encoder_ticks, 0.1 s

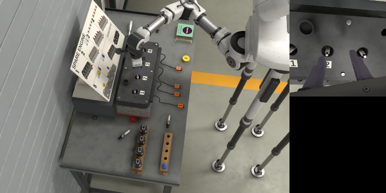R joints 45 97 -81 103 97 -99 43, 729 55 218, 1 -4 -100, 29 -96 4, 46. Torso joints 643. Base. Camera 530 1017 1681, 8 -48 -87, -99 -16 0
2557,3147,1129,3226,3151,921,2532,46,643,0,0,2048

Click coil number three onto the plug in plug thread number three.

2493,3137,1133,3246,3151,925,2447,46,643,0,0,2048
